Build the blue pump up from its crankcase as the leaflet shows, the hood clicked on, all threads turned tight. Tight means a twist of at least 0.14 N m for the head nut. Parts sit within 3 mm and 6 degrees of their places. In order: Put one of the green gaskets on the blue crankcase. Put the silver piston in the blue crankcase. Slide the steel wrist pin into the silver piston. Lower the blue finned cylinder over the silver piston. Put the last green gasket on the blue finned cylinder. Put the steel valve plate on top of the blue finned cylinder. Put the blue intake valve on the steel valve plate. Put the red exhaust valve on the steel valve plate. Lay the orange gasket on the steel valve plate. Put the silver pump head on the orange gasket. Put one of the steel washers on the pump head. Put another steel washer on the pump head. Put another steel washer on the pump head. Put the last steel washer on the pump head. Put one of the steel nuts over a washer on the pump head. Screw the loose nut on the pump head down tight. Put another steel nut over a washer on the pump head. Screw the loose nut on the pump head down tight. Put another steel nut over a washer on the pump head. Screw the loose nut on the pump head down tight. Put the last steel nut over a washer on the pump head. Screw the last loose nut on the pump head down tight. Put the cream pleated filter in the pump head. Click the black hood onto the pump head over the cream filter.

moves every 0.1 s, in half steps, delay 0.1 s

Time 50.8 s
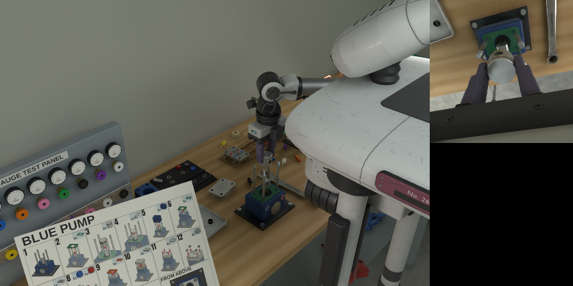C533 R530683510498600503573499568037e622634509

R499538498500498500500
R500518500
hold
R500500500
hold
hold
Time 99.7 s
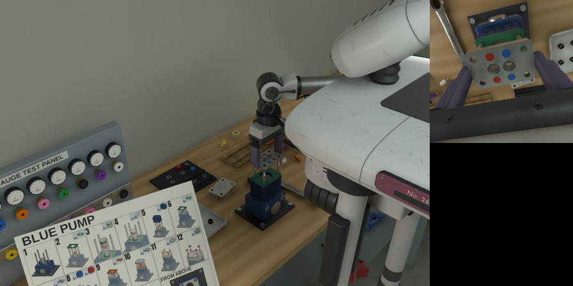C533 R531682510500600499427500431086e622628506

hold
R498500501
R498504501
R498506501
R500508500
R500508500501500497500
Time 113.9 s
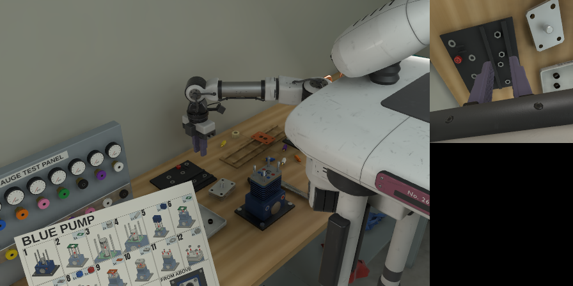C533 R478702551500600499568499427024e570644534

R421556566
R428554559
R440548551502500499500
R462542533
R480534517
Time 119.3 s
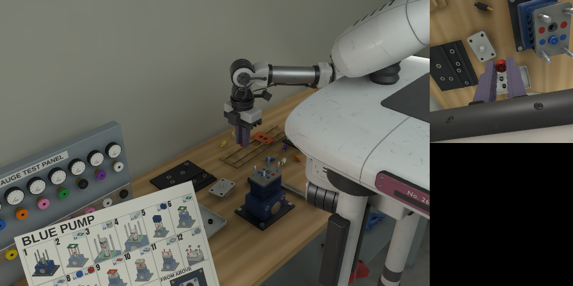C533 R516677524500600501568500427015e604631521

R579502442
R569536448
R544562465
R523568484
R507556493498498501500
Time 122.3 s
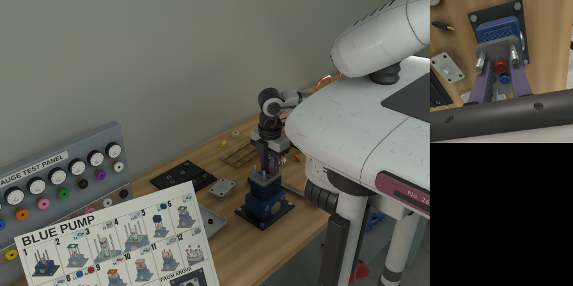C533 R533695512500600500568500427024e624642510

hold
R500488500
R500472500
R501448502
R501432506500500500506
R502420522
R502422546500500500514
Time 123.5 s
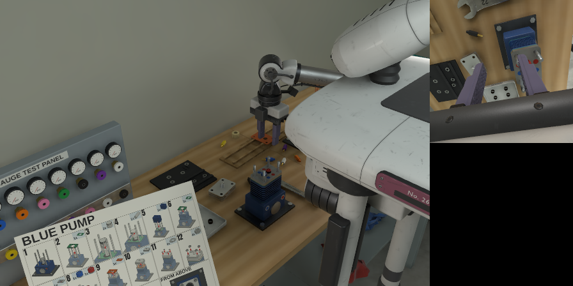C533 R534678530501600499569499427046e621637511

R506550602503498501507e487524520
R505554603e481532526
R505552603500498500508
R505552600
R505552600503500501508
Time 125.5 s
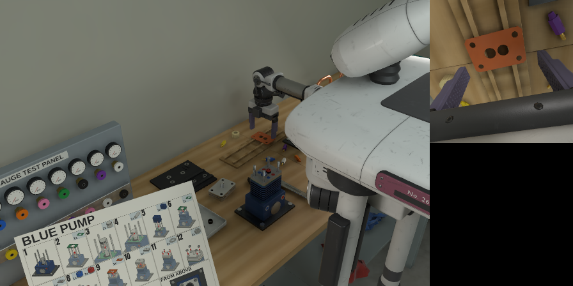C533 R538718607500600500571500429097e589658532

R505516511500498500500
R504528514
R505534511
R501532506
R499524503
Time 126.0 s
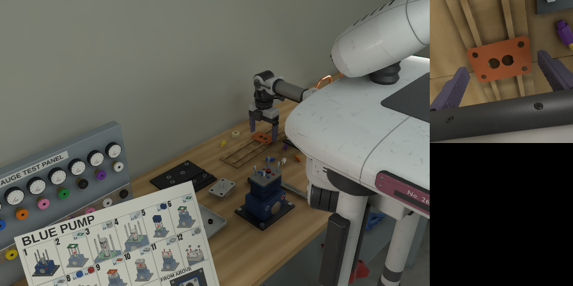C533 R539724609500600500571499430097e587661533

hold
hold
R502500499
R502500499500500500485
hold
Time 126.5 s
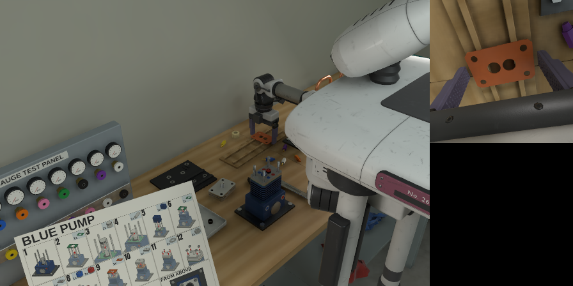C533 R539726609500600500571500430097e587662533

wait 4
R500500500500500500495
hold
hold
R500488500
R499474498500498500500
R498458482500490500500
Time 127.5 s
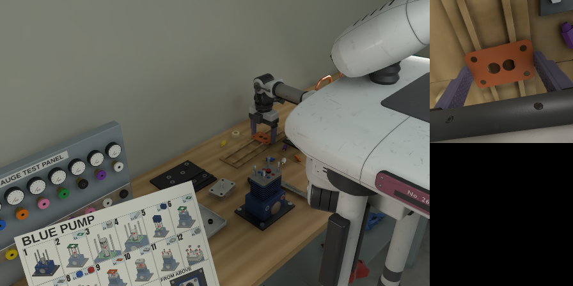C533 R539726609500600500571500430086e587662533

R497448462500480500500
R494444433500468500500
R491442414498460501500
R491444402498454501500
R492442399498454501500
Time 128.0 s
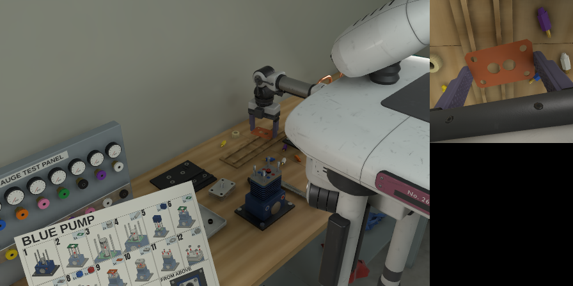C533 R538713598501600501584500446086e597655529

R492442397498454501500
R491442398498454501500
R491444398497454499500
R491442398497454499500
R491444398497454499500e532484476
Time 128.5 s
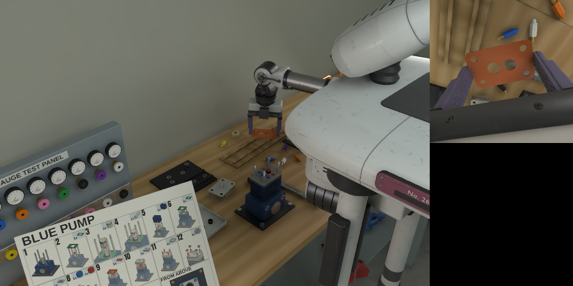C533 R536699572500600501599500483086e611647521

R491444398498454501500e526482477
R490448396498454501500e524484478
R490452393498454501500
R491460390497452499500
R490468389497452499500e515470479
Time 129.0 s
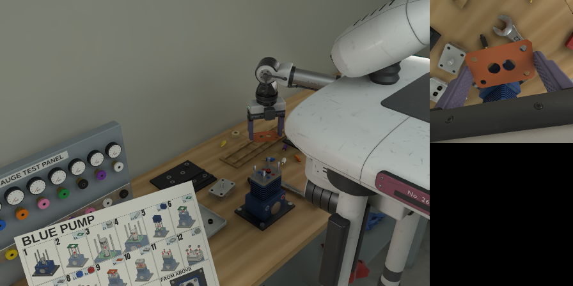C533 R534686546500600501597500523086e618642515

R489478387498454501500e513460475
R489488387498456501500e510472482
R491496398498460501500e503492493
R491502414497464499500
R495510442498476501500
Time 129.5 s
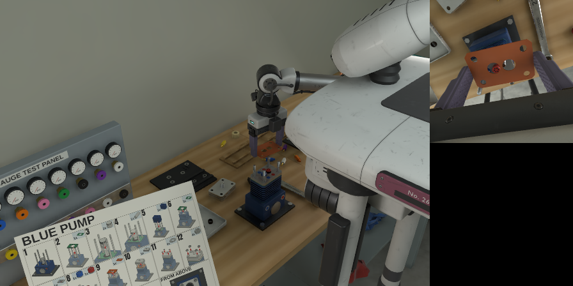C533 R532681518501600501581499558086e621636510

R496516467498486501500
R497512488
hold
hold
R500500500
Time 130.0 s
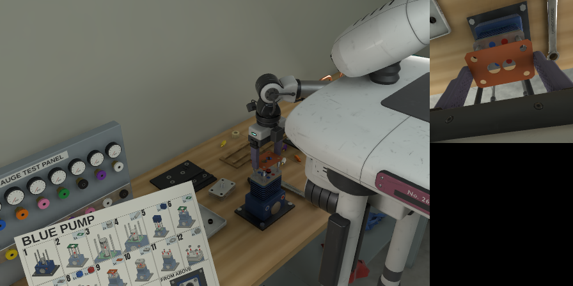C533 R531683510500600500574500568086e621638511

hold
R500502500
R500506500
R501508497502500499500
R501510497
R500508500
R500510500
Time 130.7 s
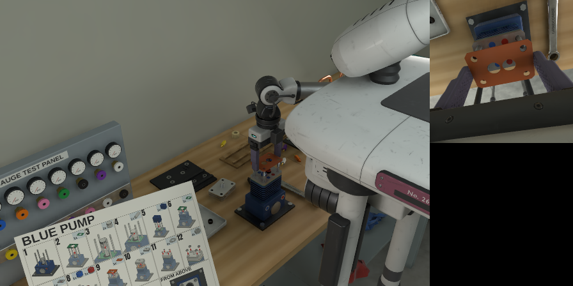C533 R531685510501600501574499567086e621638511

R500510500
R500510500
R500506500
hold
hold
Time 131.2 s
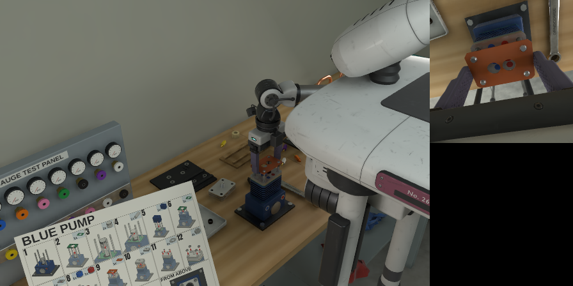C533 R531687510501600501574499567086e621639511

R500512500
R500524500
R500532500
R499532498
R500524500
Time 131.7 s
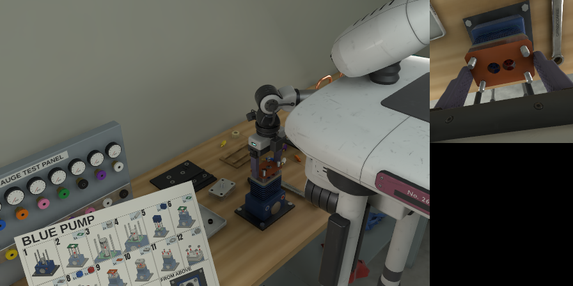C533 R531692510501600501574499567086e621641512

R500516500
hold
hold
R500502500500498500511
hold
hold
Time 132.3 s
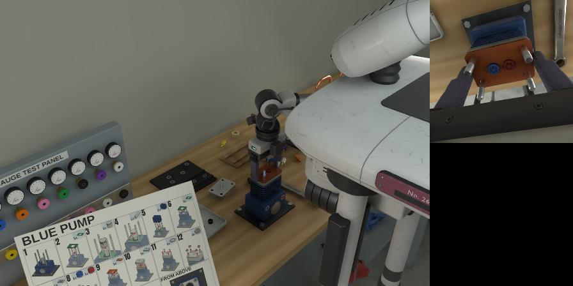C533 R531695510501600500574499568086e621643512

hold
hold
hold
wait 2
R500488500
R500474500
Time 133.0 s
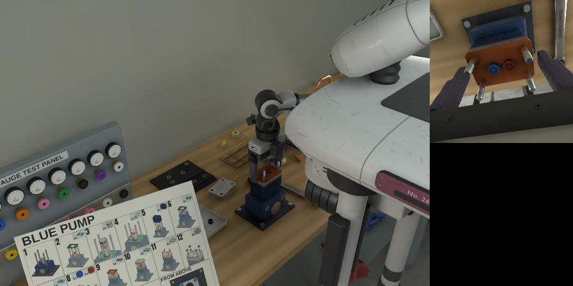C533 R531695510501600501573499568097e621643512

R497452502
R494436506
R479424515500496500500e476458508
R465426527500492500500
R443458540500490500500
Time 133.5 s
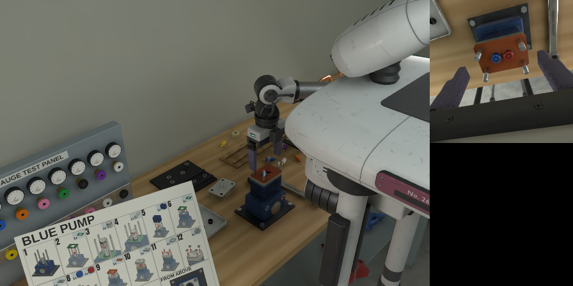C533 R529682511500600501573499569097e619637512

R427500550500490500500
R427544550500490500500
R434568545500492500500
R443582537500490500500
R448588534500490500500
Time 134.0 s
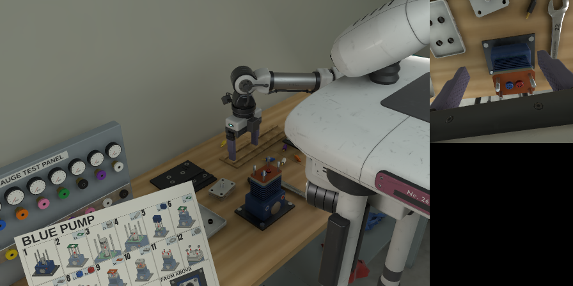C533 R513683522501600500567500575097e603636523

R452592532501490502500
R455592530501492502500
R462582526501492502500
R469568519501494502500
R483550511501496502500
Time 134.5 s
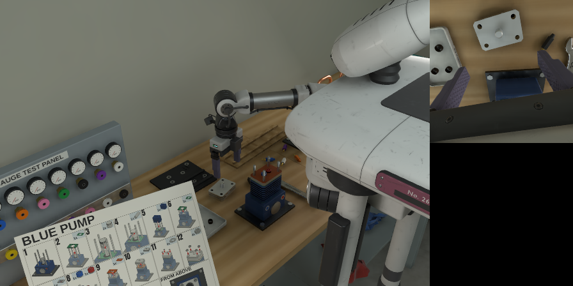C533 R501705530501600500561500580097e592647530

R491534505
R498518501500498500500
hold
hold
hold
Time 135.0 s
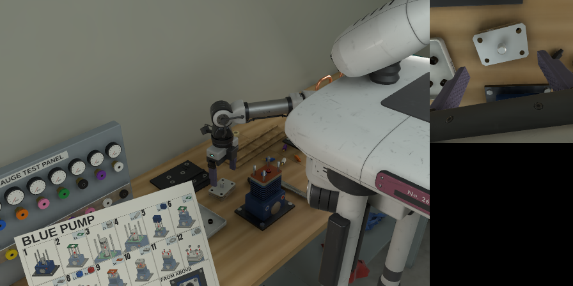C533 R499713531500600500559500581097e590651531

R499510503
R496524505
R493540507
R492550510500498500500
R495556508
R498554504
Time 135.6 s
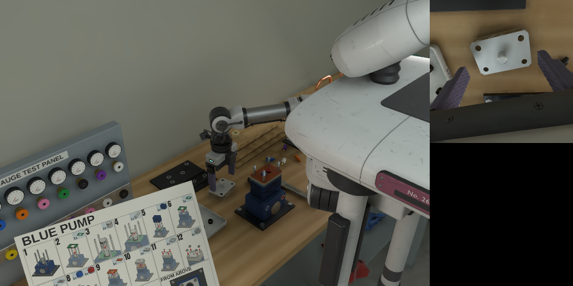C533 R498720533500600500558500581097e588655532

R500540500
R500526500
R499512498
R500506500
hold
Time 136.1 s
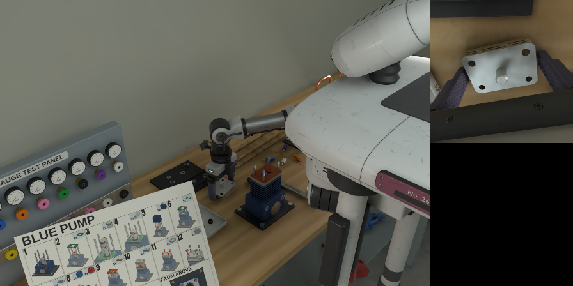C533 R498729533500600500558500582097e587659532

R500500500500500500481
hold
hold
hold
hold
hold
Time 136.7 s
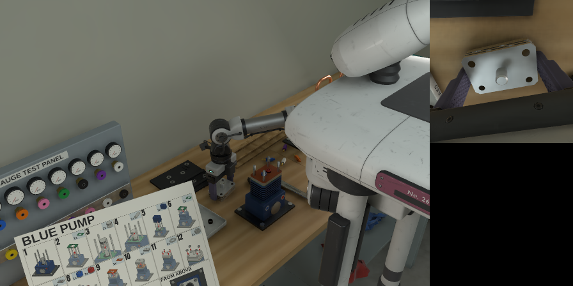C533 R497730533500600500558500582086e587659532

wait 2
R500488500
R500474500
R504452500500502500500
R509432495500504500500
R514412492500506500500
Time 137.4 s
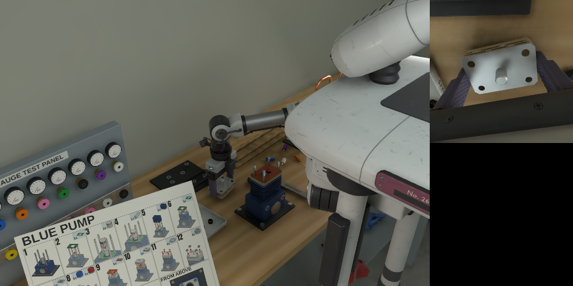C533 R498725533500600500558500581086e588657532

R519400488500508500500
R522392486500510500500
R524390483500510500500
R530392479500508500500
R538398474499508498500
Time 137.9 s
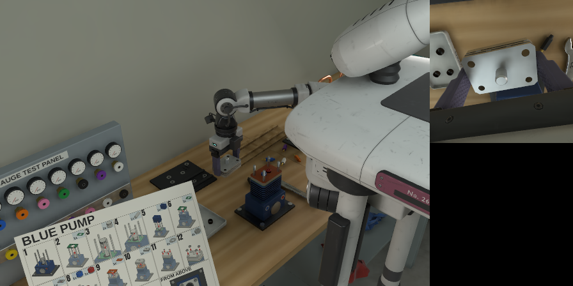C533 R502700530500600500564500577086e593644529

R551412464499510498500
R564428456500510500500
R579454444500510500500
R585476440499508498500
R580492443499508498500
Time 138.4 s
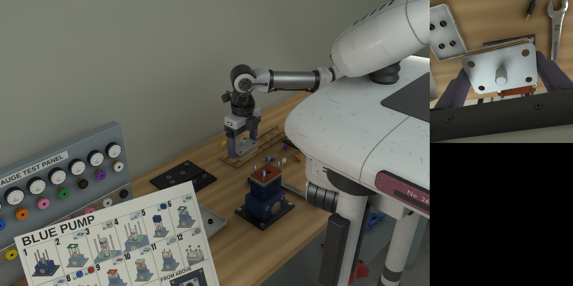C533 R516680520500600500570500572086e606634521

R567500452500506500500
R544510468500506500500
R524516483e526508481
R509514495e509502492
R503506498
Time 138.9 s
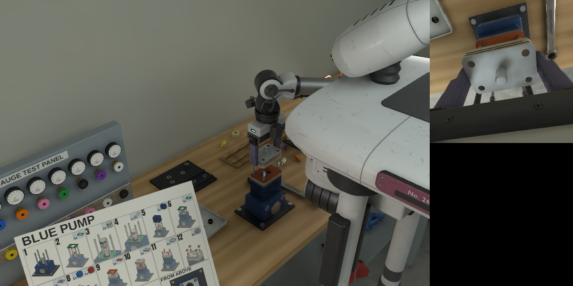C533 R531681510501600501573499568086e620637511

hold
hold
hold
R498500501
R500504500
R500508500498498501500
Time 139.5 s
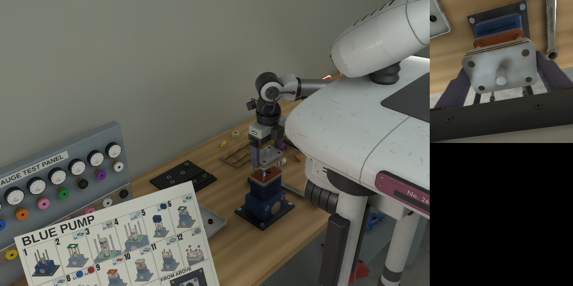C533 R531682509501600500573499568086e621637511

R500508500
R500508500
R500508500
R500508500
R500506500
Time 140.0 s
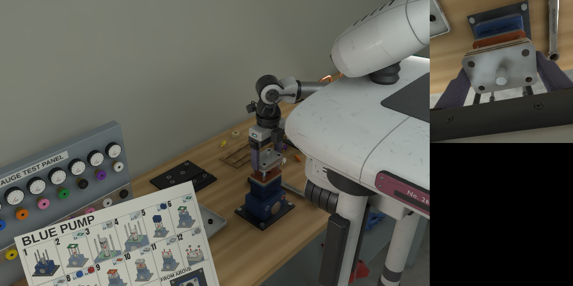C533 R531684510500600500573500569086e621638511

R500504500
R500502500
hold
hold
hold
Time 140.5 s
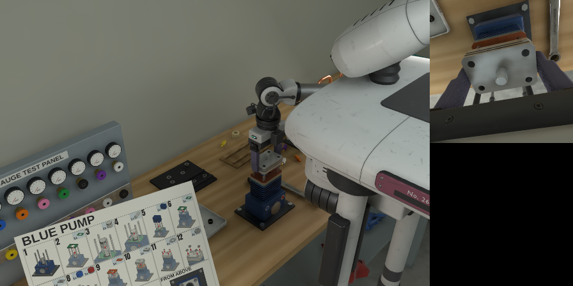C533 R531686510500600500573500569086e621639511

R500510500
R502522499
R501532497
R499532498
R500524500
R500514500
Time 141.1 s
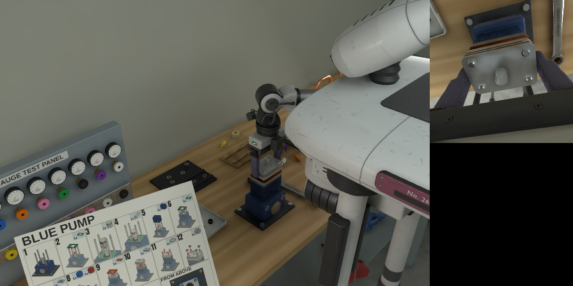C533 R531691509500600500573500569086e621642512

hold
hold
R500500500
hold
hold
R500502500500500500510
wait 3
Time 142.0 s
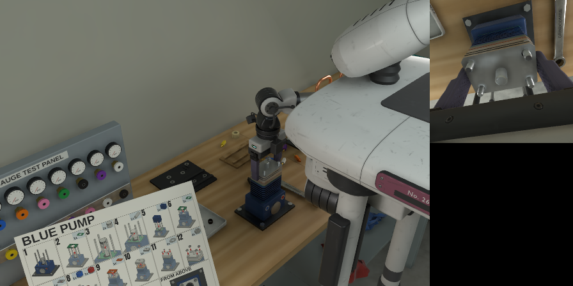C533 R531693510500600500573500569092e621643512

hold
hold
R500486500
R500470500
R495446503
R486430508500500500494e485460502
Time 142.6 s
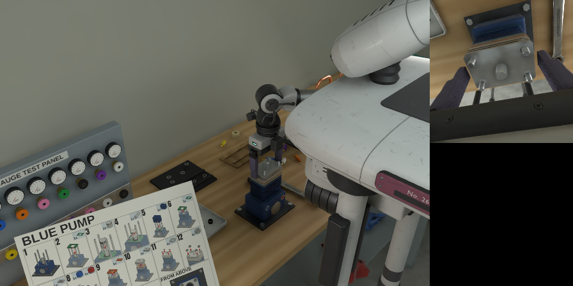C533 R531690510500600500573500569096e621642512

R462432521e458452519
R436448537500500500485
R413484549
R405516552500500500477
R405538552
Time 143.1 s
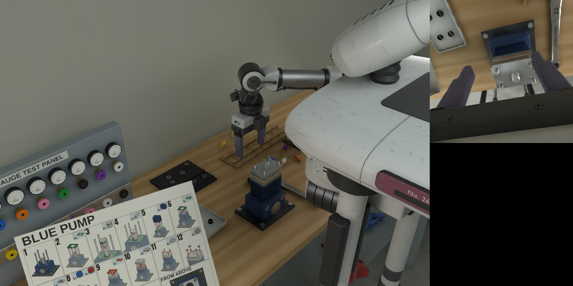C533 R517678517500600499573500569074e609633518

R407548551502500499491
R407554551
R408556550501500502491
R410558549
R410560549501500502492
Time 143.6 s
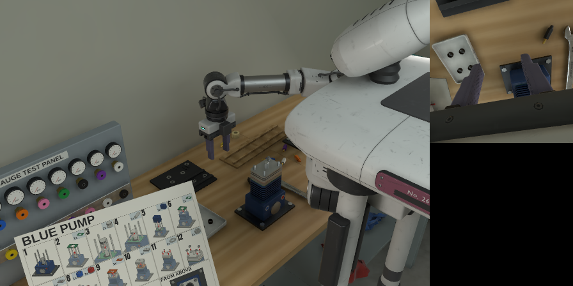C533 R493690530501600499573500569054e586636530

R410560549
R411560550503500501491
R411560550
R411560550501500502491
R410560549
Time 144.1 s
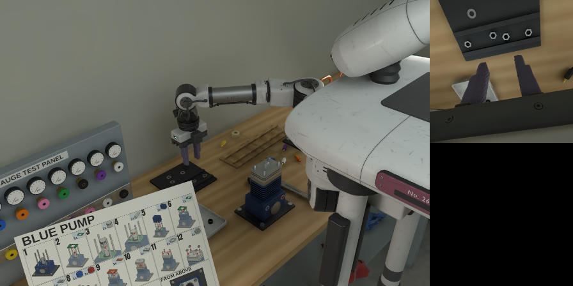C533 R471704542501600500573500569030e563644535

R413558549501500502495
R421554544
R435548535
R458542524
R480534513
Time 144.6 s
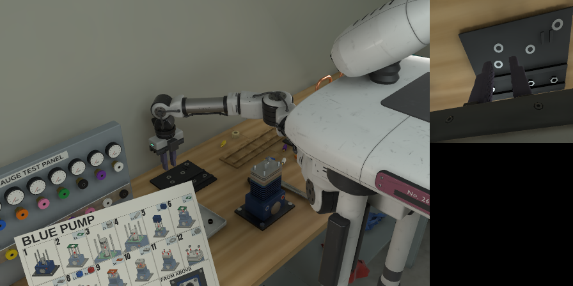C533 R451717552500600499573500568023e541653533

R496520505
R499508503
hold
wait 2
R503508498
R504518495
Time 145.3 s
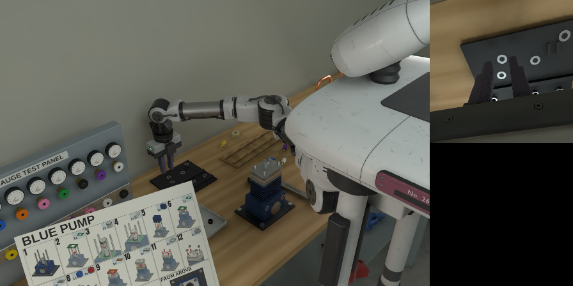C533 R450721553500600500573500568023e538656533

R504528495
R502532496
R501530497
R501522497
R500510500
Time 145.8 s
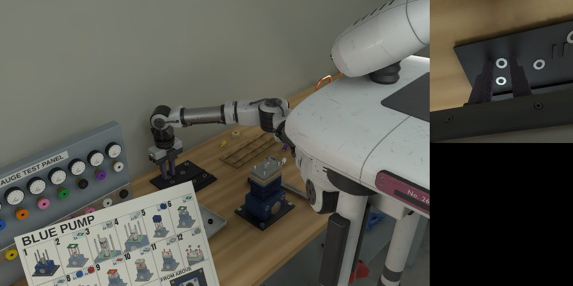C533 R450727553500600500573500568023e539659533

hold
R500502500500500500489
hold
hold
R500502500
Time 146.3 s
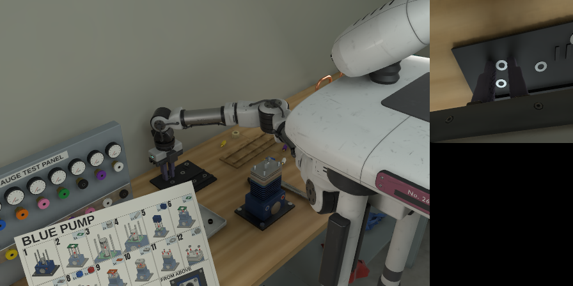C533 R451728553500600500573500568014e539659533

hold
hold
R500490500
R504476500
R517456494
R536446482
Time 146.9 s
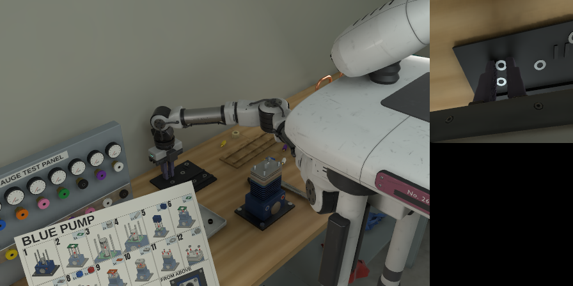C533 R451726553500600500573500568014e539658533

R560442472
R580442462
R591442458
R595440456
R596442457
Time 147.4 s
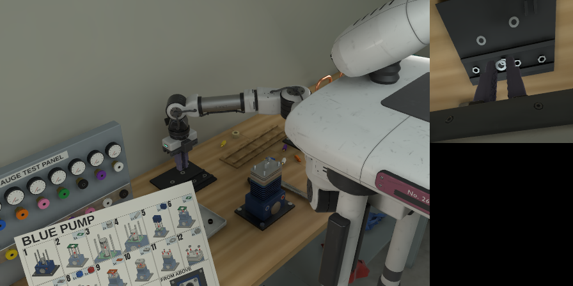C533 R466712545499600501573500569014e557649535

R595442456
R595442456
R595440456
R595440456
R593440457
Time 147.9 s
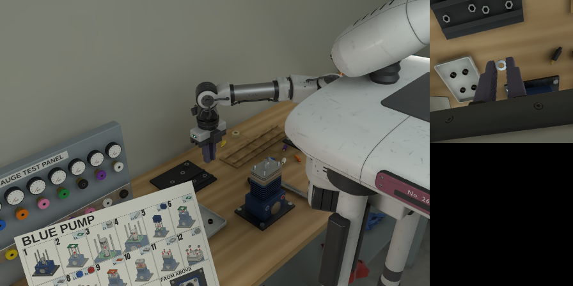C533 R490697534499600501573500569014e582640532

R594442458
R596442457497502499500
R596446457
R596450454
R601458454e593492433
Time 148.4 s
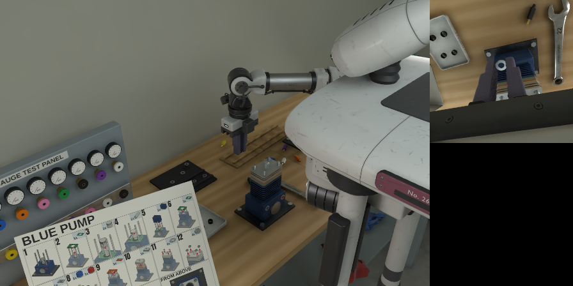C533 R514683523499600500573500568014e605634521

R601470454
R591494458
R572516465
R546528479
R521530492500500500500
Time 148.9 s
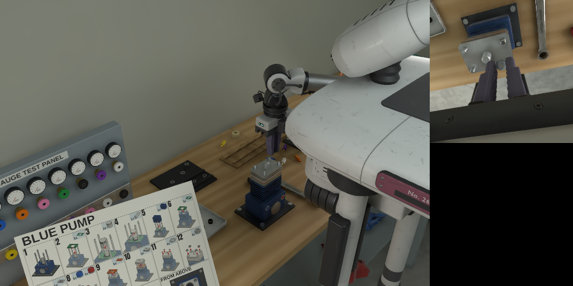C533 R537679513500600500573500568014e627637505

R505520497
hold
hold
hold
R500502500
R500508500
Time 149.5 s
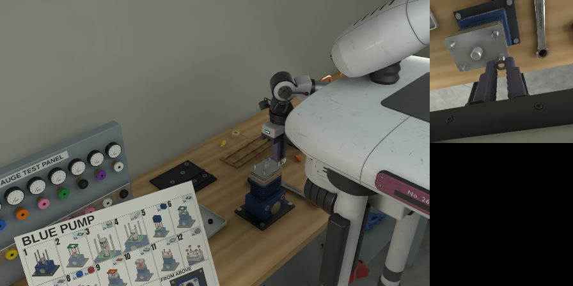C533 R540683511500600500573500568014e629640503

R500510500
R500512500
R500512500500498500500
R500512500
R500512500
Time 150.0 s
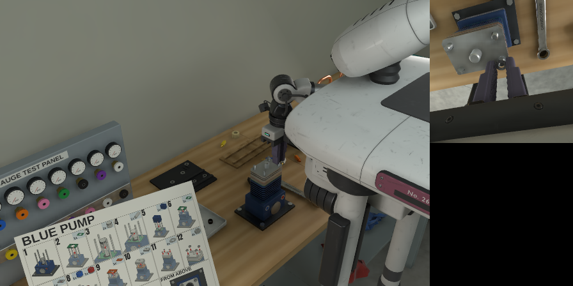C533 R540685511500600500573500568014e630642503

R500512500
R500512500
R500510500
R500508500
hold
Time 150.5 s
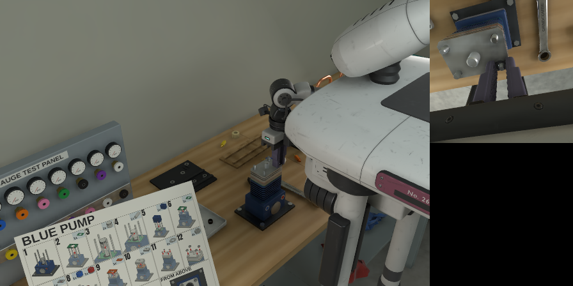C533 R540688511500600500573500569014e630643504

R500502500
hold
hold
R500500500500500500509
hold
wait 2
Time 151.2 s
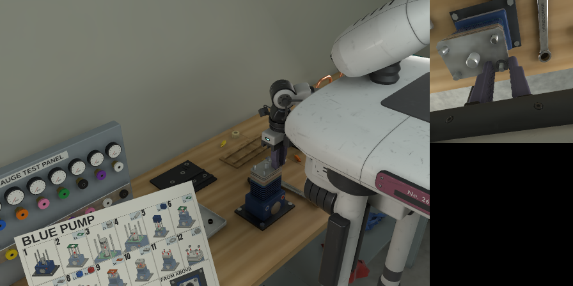C533 R540689511500600500573500569023e630643504

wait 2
R500486500
R498470501
R493444504e488464500
R484428508
R457430517
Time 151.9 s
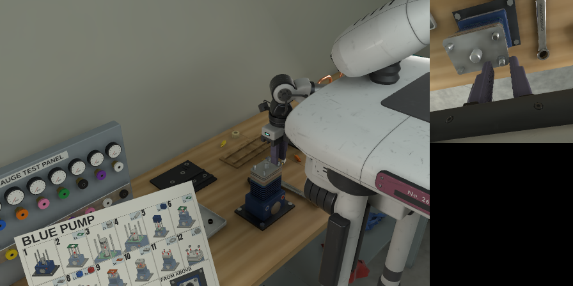C533 R540683512500600500573500569023e629640504

R427450531
R407488539
R399522541e407476562
R398544540
R400554540
